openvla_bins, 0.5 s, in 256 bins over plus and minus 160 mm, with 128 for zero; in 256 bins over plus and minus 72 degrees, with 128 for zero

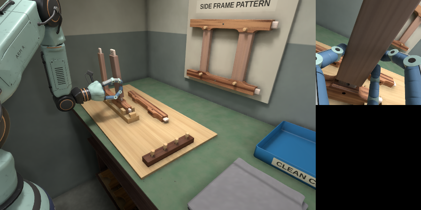R -188 -95 868, 80 -30 53, 61 40 -69, 48, tips 0 -49 146, 22 17 143, -3 19 139. Base. Camera 467, -1 -89 -45

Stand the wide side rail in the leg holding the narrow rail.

127 123 125 128 128 128 59 128 109 134 136 136 132 129 138 131 128 128 128
